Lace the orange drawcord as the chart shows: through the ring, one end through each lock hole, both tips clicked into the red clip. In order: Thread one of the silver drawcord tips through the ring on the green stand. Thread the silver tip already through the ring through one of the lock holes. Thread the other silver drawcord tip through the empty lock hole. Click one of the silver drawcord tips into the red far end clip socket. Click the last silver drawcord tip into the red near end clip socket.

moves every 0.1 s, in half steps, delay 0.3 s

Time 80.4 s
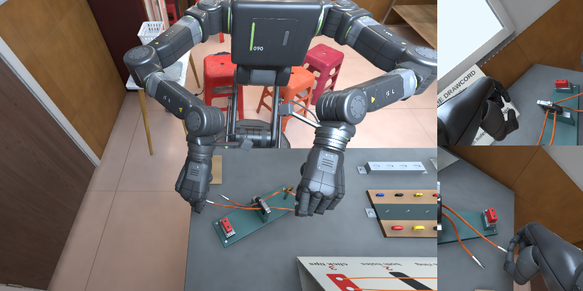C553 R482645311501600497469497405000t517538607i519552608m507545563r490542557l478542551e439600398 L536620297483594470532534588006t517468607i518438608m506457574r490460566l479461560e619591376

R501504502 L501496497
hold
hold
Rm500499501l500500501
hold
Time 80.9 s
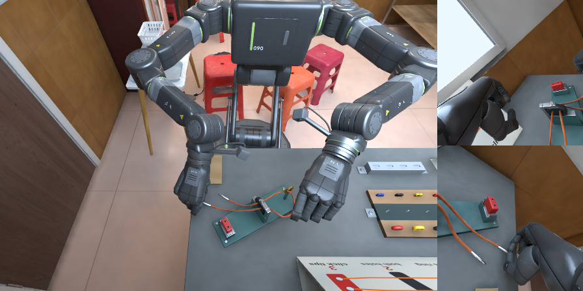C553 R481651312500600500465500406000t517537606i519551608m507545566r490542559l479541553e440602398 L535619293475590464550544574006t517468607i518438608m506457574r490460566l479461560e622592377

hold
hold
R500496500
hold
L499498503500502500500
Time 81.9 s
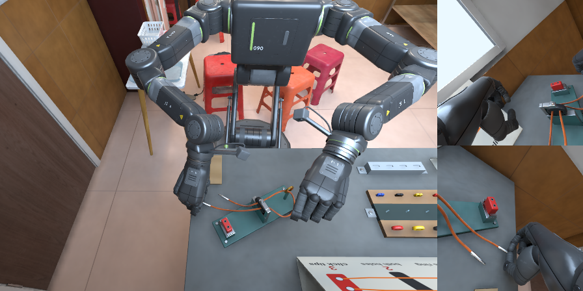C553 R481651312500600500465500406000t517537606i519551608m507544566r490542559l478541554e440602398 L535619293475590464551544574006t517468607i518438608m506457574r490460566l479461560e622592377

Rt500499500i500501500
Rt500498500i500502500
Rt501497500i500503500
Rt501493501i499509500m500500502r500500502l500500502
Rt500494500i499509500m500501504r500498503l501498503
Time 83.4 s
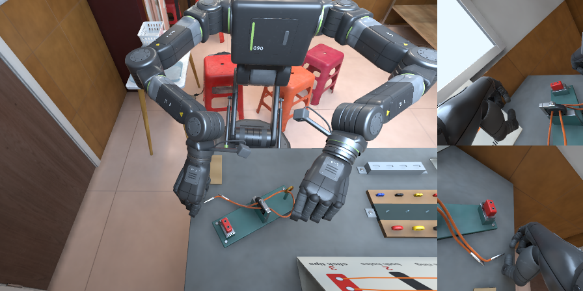C553 R481648312500600500465500406005t518532607i518562608m507543574r490540566l479539559e440601398 L535619293475590464551544574006t517468607i518438608m506457574r490460566l479461560e622592377

R521494505
hold
hold
hold
hold
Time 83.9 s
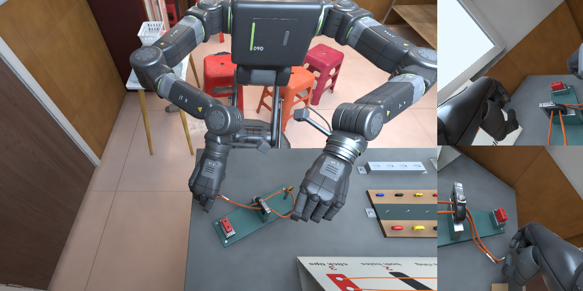C553 R490645313493600497465495406005t518532607i518562608m507543574r490540566l478539559e445599395 L535619293475590464551544574006t517468607i518438608m506457574r490460566l479461560e622593377

R500500504500486500500
R500502504498472501500
R499502507498462501500
R502502508500462500500
R502502508499462498500
R503504505499462498500
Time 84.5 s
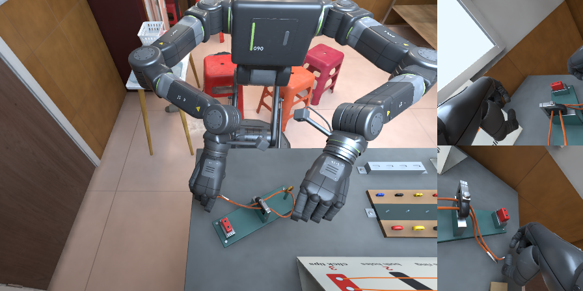C553 R490646313493600496473495404005t518532607i518562608m507543574r490540566l478539559e443599396 L535619293475590464551544574006t517468607i518438608m506457574r490460566l479461560e622593377

R501502506500462500500e479500516
R501502506500462500500
R501502506500462500500
R501504506499462498500
R503504505499462498500
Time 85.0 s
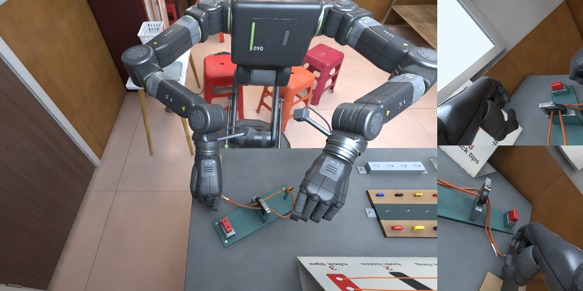C553 R490647314495600494506495400005t518532607i518562608m507543574r490540566l478539559e437601400 L535619293475590464551544574006t517468607i518438608m506457574r490460566l479461560e622593377

R501504506500466500500
R504510503500476500500
R503514501500488500500
R504516500500496500500
R504514500
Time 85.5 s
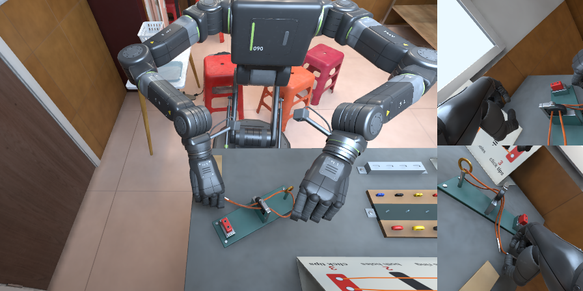C553 R490648315497600493537494407005t518532607i518562608m507543574r490540566l478539559e433602403 L535619293475590464551544574006t517468607i518438608m506457574r490460566l479461560e622593377

hold
hold
R501500502
hold
hold
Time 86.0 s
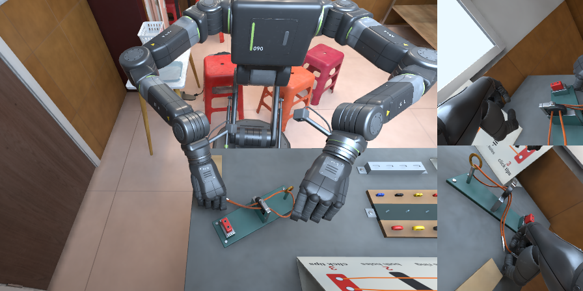C553 R491652315497600493542494409005t518532606i518562608m507543574r490540566l478539559e434604403 L535619293475590464551544574006t517468607i518438608m506457574r490460566l479461560e622593377

hold
Rt500499500
hold
Rt500503500i500496500
Rt500504500i500495500
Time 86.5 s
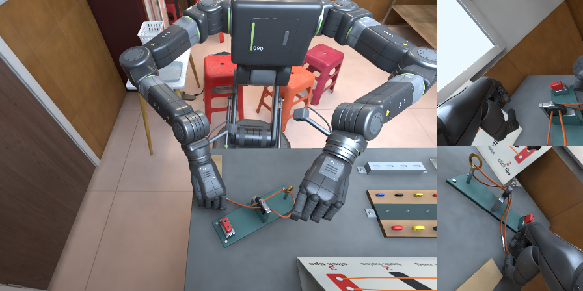C553 R491652315497600493542494409005t518532606i518562608m507543574r490540566l478539559e434604403 L535619293475590464551544574006t517468607i518438608m506457574r490460566l479461560e622593377

Ri500495500
Rt500503500i501495500
Ri501495500
Ri501495500
Rt500502500i500496500
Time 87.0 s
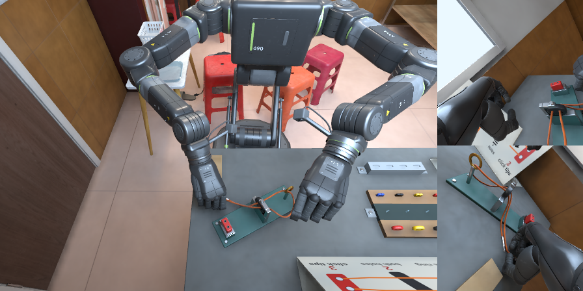C553 R491652315497600493542494409000t518535606i518558608m507543574r490540566l478539559e434604403 L535619293475590464551544574006t517468607i518438608m506457574r490460566l479461560e622593377

Rt500503500i500496499
Rt500504500i500496499
Rt500504500i501496499
Rt500502500i500499500
Rt500503498i500497498
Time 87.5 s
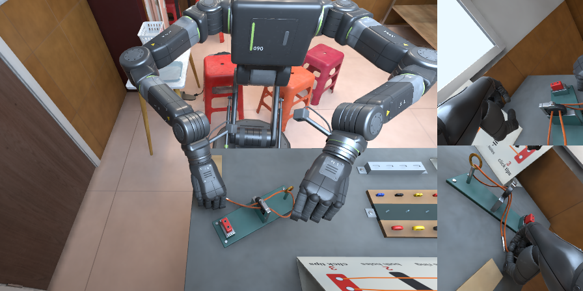C553 R491652315497600493542494409000t517538606i519552608m507543574r490540566l478539559e434604403 L535619293475590464551544574006t517468607i518438608m506457574r490460566l479461560e622593377

Rt501505497i501495497m500500498r500500497l500500498
Rt501507496i502493496m500500497l501500497
R501496502m500500497r500500497
R499476503t500504498i500495498m500500497r500500497l501501497
R500454500500504496500t499505497i498495497m500500497r500500497e497476499
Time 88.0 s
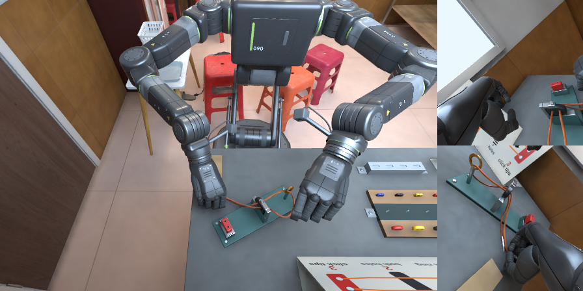C553 R491652315497600493542494409000t517538607i519552608m507543574r490540566l478539559e434604403 L535619293475590464551544574006t517468607i518438608m506457574r490460566l479461560e622593377

R497446495501512488500t499506497m500500497l500500498
R498456492501522481500i500494496m500500497r500500497l500500498
R497470490502528474500t500504498i500496498m500500497l500500498
R496476488501530472500i501497498m500501498r500501498l500501499
R496482488503530471500r499502500
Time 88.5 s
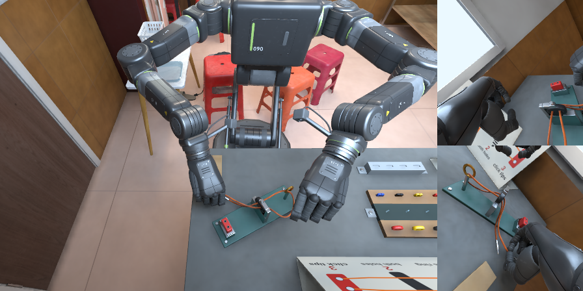C553 R491646315500600493539493408000t518538607i519551608m507543569r490540561l479540555e433600403 L535619293475590464551544574006t517468607i518438608m506457574r490460566l479461560e622593377

R496482488503530471500
R497484490504530473500m500500501
R496482488504532473500
R499482489503532471500
R499484489501530472500 L499498503500496500500
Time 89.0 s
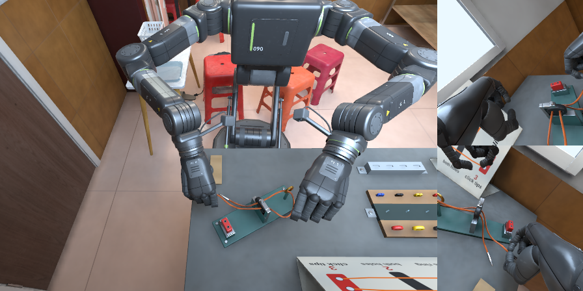C553 R491640311522597493513490401000t518538607i520551608m507544566r490541559l478541553e432601404 L535619293475590464551544574006t517468607i518438608m506457574r490460566l479461560e622593377

R499484489501530472500l500500501 L485504501497488499500
R499484489503528471500 L470508500495480498500
R499482489502526470500e499504503 L461510498495474498500
R501484488501522468500l501500500 L458508497493472499500
R504484487497516463500 L458508497493472499500
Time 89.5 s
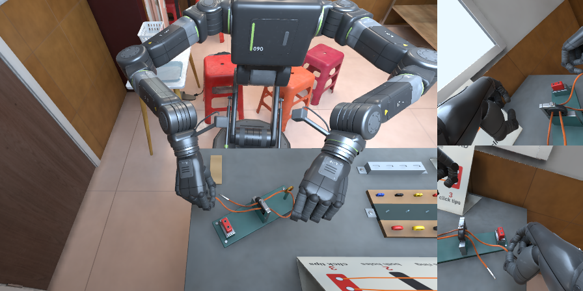C553 R491636308541590487485493401000t518538607i520552608m507544567r490542559l478541553e431604405 L534619293476590463548544576006t517468607i518438608m506457574r490460566l479461560e621593376

R506486486493508461500 L463510499493474499500
R509484482490500460500 L479504499
R511486483489496461500 L492500502
R514488484489494461500 L503498501500498500500
R516488483487494462500
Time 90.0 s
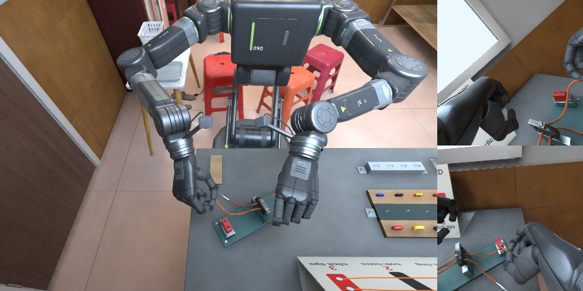C553 R492632304566572478468500405000t518538607i520552608m507544567r490542559l479541554e430608407 L524622291487588454530548583006t517468607i518438608m506457574r490460566l479461560e606596373

R515486481487494462500
R515486481487494462500
R514488484489494461500
R516488483488494459500
R516488483486494460500
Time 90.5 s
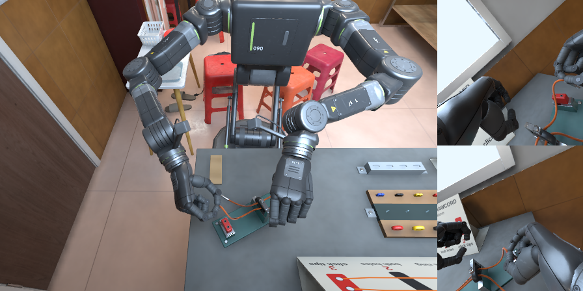C553 R495628299585548476473501404000t518538607i520551608m507544567r490542559l479541554e433616407 L523622291488588453529548583006t517468607i518438608m506457574r490460566l479461560e606596373

R517490480488494464500
R517498480491496473500i500496498
R517502480494498485500
R511502487
R505498497499500498500
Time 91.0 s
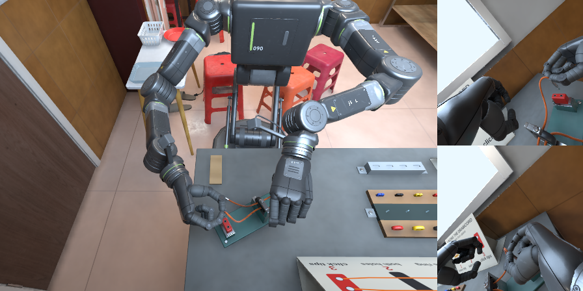C553 R499625294596515478478499403000t518538607i520551608m507544567r490542559l479541554e443630405 L523622291488588454529548583006t517468607i518438608m506457574r490460566l479461560e606596373

hold
R502498504
hold
hold
hold
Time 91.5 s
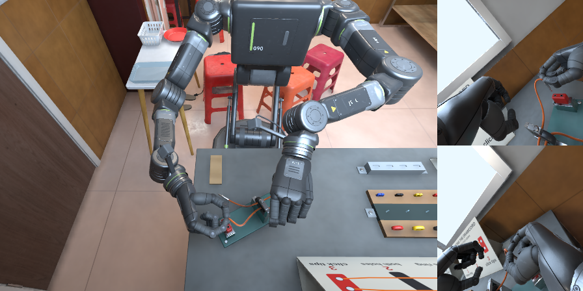C553 R501625291597508479479498402000t517538607i519551608m507544567r490542559l479541554e450633403 L523622291488588453529548583006t517468607i518438608m506457574r490460566l479461560e606596373

hold
R504502507503500501500
R505506509505500504500
R505510509505500504500
R502508504
R502508499
